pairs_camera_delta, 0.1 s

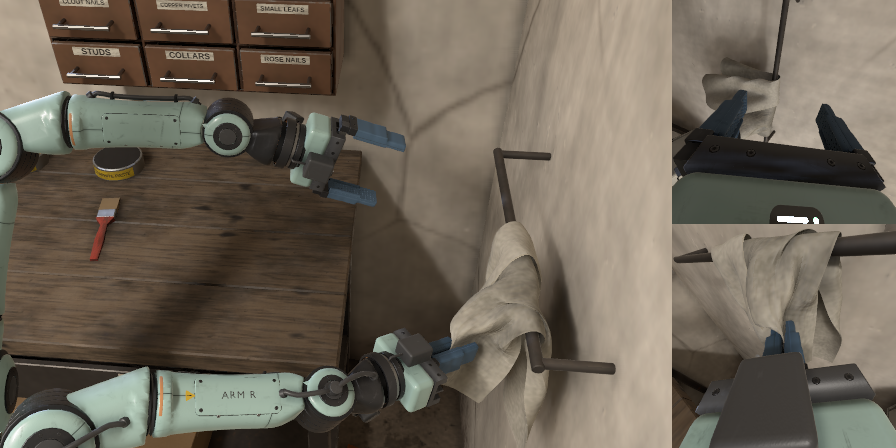R 176 172 874, 85 -18 49, 50 55 -67, 7. L 65 -77 908, 94 24 25, 34 -70 -62, 94. Camera 1766, 0 -77 -64

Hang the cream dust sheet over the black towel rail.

R: position x=+8 y=+25 z=+26 grip=-7 | L: position x=+0 y=+0 z=+0
